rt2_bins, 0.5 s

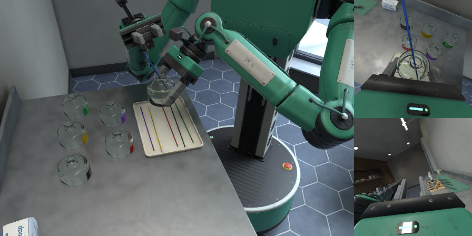R 549 -125 290, 64 71 31, 77 -59 -24, 34. L 542 -108 129, 62 -35 -70, -50 -86 -1, 75. Camera 1110 282 610, -66 -40 -63, -51 86 0

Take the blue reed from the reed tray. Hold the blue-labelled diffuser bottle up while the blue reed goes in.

0 94 81 143 128 128 128 177 200 166 101 128 128 128 105
